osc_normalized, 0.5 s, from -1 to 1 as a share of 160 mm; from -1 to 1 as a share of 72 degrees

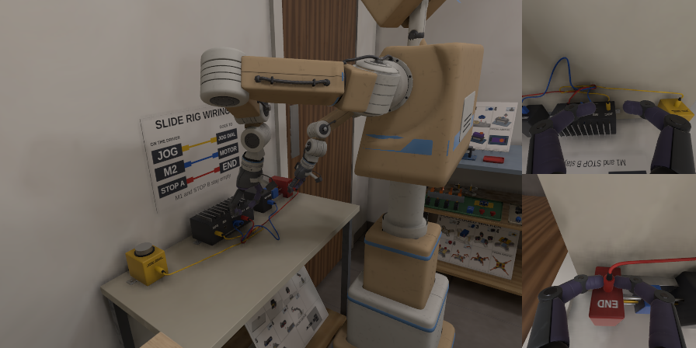R 500 -138 30, 49 2 -87, -3 100 0, 10, tips 0 -14 129, 0 12 131. L 363 322 155, 26 0 -96, 0 100 0, 36, tips 0 27 130, 0 -26 131. Base. Camera -212 934 550, 60 -73 -32, -78 -62 -6

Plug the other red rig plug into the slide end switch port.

[-0.009, 0.004, 0.006, 0.000, 0.000, 0.000, 0.56, 0.000, -0.048, 0.008, 0.000, 0.065, 0.004, 0.096, 0.310, -0.125, -0.002, -0.156, 0.004, 0.21, 0.000, 0.013, 0.006, 0.000, -0.016, 0.006, 0.000, 0.000, 0.000]
